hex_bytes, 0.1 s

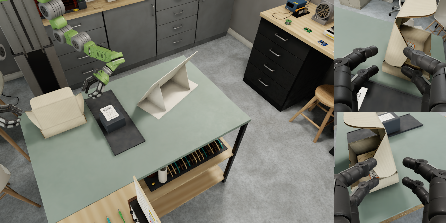R -764 1018 862, 85 48 21, 19 9 -98, 39, tips 19 -28 146, 18 27 146, -18 28 146, -18 -28 147. L -438 1017 1044, -63 47 -62, -73 -9 68, 39, tips 18 28 146, 18 -27 146, -18 -28 147, -18 28 147. Base. Camera 2075, 1 75 67, 100 -1 0

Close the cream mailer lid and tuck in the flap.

7B581685E8968D6702AF98008008008008008008008008008008008007B17E28677678BE90DB12800800800800800800800800800800800800800800800
